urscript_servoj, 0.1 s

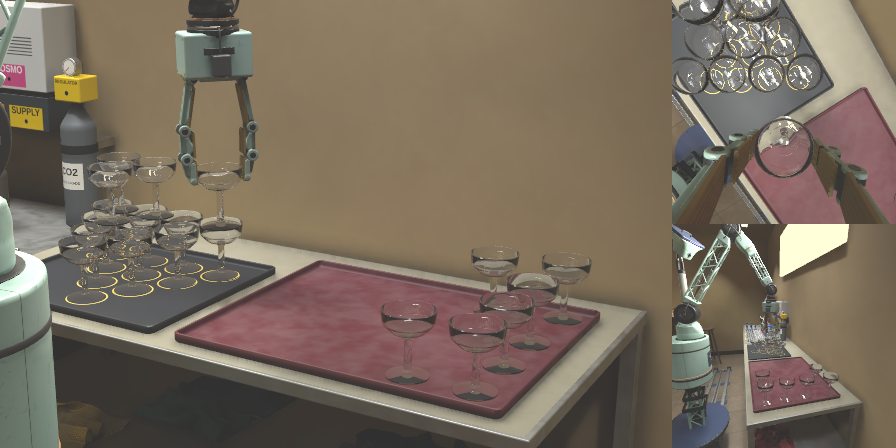R joints 5 26 124 -2 30 -47, 630 -57 1031, 0 -2 -100, 69 -72 1, 81. Torso joints 160. Base. Camera -1003 -1030 1459, 88 40 -27, 42 -91 1
servoj([0.0848, 0.4553, 2.1558, -0.0381, 0.5307, -0.8132])
rq_move(138)
set_torso([0.160])
set_base([0.000, 0.000, 0.0000])

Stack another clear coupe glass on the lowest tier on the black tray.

servoj([0.0021, 0.4556, 2.1376, -0.0026, 0.5491, -0.7704])
rq_move(152)
set_base([0.000, 0.000, -0.0002])
